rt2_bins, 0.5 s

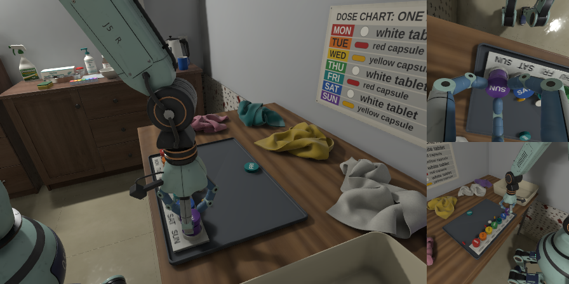R 304 -167 841, 0 -1 -100, 50 87 -1, 37, tips 0 -27 133, 23 13 133, -23 13 132. Camera 157 -511 1220, 47 74 -48, 83 -56 -6

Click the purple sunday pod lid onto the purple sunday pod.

0 129 129 120 128 128 128 215 128 132 127 124 126 126 132 126 126
